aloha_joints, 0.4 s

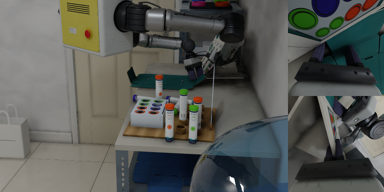R joints 85 51 -121 93 -117 -16 49, 611 -216 994, 60 73 -34, -55 68 48, 3. L joints 60 -4 -71 46 70 -67 -44, 607 -104 886, 2 -37 -93, -100 -5 0, 59. Torso joints 421. Base. Camera -1097 -1389 1528, 67 66 -34, 70 -71 0
[1.048, -0.070, -1.238, 0.808, 1.213, -1.172, -0.763, 0.63, 1.482, 0.884, -2.111, 1.616, -2.034, -0.272, 0.853, 0.03, 0.421, 0.000, 0.000, 0.000]

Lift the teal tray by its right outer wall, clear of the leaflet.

[1.043, -0.075, -1.241, 0.801, 1.211, -1.165, -0.768, 0.64, 1.463, 0.898, -2.047, 1.651, -1.983, -0.191, 0.803, 0.00, 0.421, 0.000, 0.000, 0.000]
